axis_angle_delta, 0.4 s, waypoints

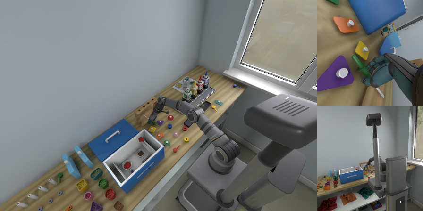R 643 47 18, 24 0 -97, 0 100 0, 23, tips 13 21 104, 20 56 106, 5 57 106. Base. Camera 8 505 1059, 51 -44 -74, -70 -71 -6

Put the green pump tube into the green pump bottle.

position: 0.0 0.0 0.0; gripper: 0.8; thumb: 0.0 0.4 0.0; index: 0.0 -1.0 -0.1; middle: 0.0 -0.9 -0.1
base: 0.0 0.0 0.0
